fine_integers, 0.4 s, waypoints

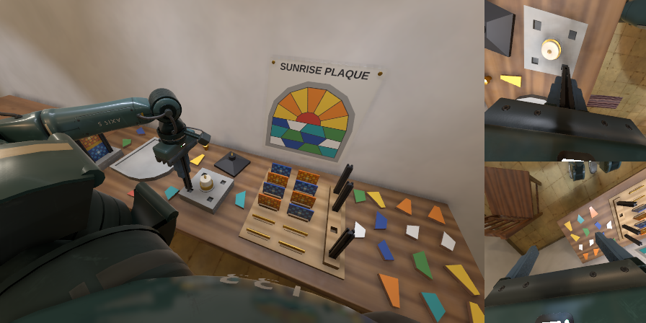R 373 -304 393, 0 0 -100, 0 100 0, 110. L 287 434 124, -1 0 -100, -98 -21 1, 16. Base. Head 39 42. Camera 94 52 520, 57 46 -68, 63 -78 0
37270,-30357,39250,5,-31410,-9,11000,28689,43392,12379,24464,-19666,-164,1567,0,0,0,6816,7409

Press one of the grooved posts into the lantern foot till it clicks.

37266,-30348,39278,3,-31415,-5,11000,28776,43464,11903,24484,-19660,-137,4,-28,4,3,6811,7407
